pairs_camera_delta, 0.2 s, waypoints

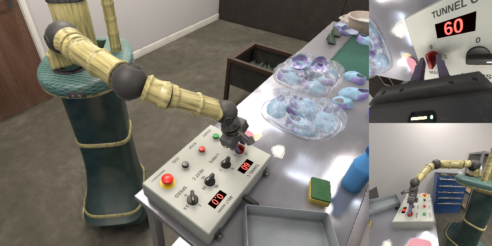R 210 87 1006, 36 54 76, -58 77 -27, 28. Camera 1606, -1 -76 -65

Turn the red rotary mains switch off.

position x=-5 y=-5 z=-6 rotation rx=+0.5 ry=+0.1 rz=-0.1 grip=+5
